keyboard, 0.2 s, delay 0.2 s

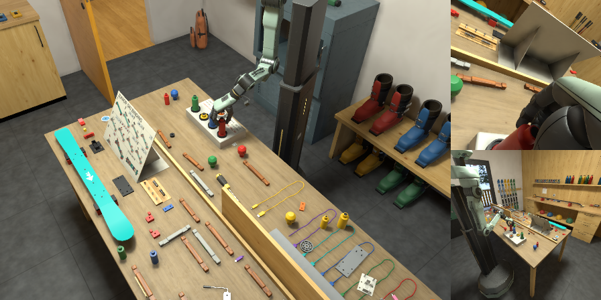R -17 1322 1531, -2 100 -1, -99 -2 -14, 28, tips 19 32 148, 31 80 150, 8 80 150, -13 51 69. Base. Camera 2298, 0 71 71, 100 0 0

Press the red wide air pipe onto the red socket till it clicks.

> f2 x15
